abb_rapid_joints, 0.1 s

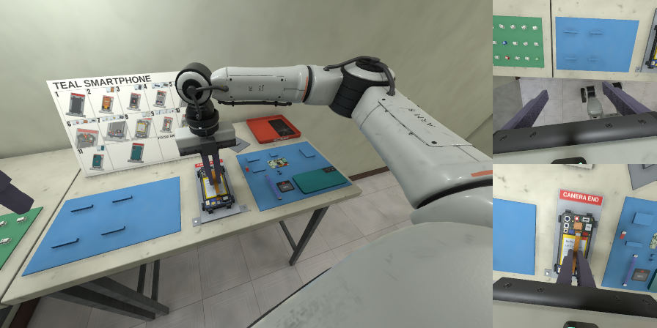R joints 100 29 -93 94 -81 91 -105, 473 -114 54, 0 0 -100, -18 -98 0, 9. L joints -34 136 55 100 128 -92 44, 418 249 208, 0 0 -100, 0 -100 0, 128. Torso joints 291. Head -28 42. Camera 144 -40 406, 65 -35 -67, -48 -88 0
T_ROB_R: MoveAbsJ [100.3,29.2,-93.4,93.6,-80.8,91.4,-105.2], vmax, fine, tool0;
T_ROB_R: g_MoveTo 9.4;
T_ROB_L: MoveAbsJ [-34.2,136.0,54.6,99.5,127.5,-92.3,44.0], vmax, fine, tool0;
T_ROB_L: g_MoveTo 128.0;
Set_torso [290.5];
Set_head [-28.5,42.0];

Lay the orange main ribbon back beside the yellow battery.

T_ROB_R: MoveAbsJ [100.0,29.3,-93.4,93.9,-81.3,90.8,-105.0], vmax, fine, tool0;
T_ROB_R: g_MoveTo 8.3;
T_ROB_L: MoveAbsJ [-34.3,136.0,54.6,99.5,127.6,-92.3,44.0], vmax, fine, tool0;
